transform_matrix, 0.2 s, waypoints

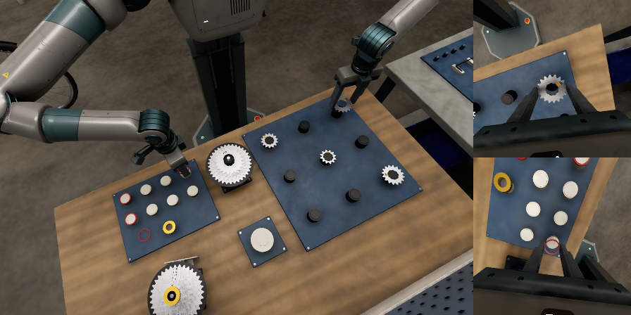R 418 -289 56, 0 0 -100, -97 -26 0, 39. L 387 335 74, 0 0 -100, 8 100 0, 73. Base. Camera 797 -178 799, -42 9 -90, 33 94 -6
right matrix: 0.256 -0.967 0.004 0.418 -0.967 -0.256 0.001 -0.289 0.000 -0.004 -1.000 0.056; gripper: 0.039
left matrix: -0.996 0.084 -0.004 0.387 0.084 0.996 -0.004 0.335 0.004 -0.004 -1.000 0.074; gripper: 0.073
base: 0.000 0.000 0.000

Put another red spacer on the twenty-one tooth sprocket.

right matrix: 0.257 -0.966 0.011 0.425 -0.967 -0.257 0.003 -0.271 0.000 -0.012 -1.000 0.100; gripper: 0.029
left matrix: -0.997 0.083 -0.004 0.387 0.084 0.996 -0.005 0.335 0.004 -0.005 -1.000 0.074; gripper: 0.063
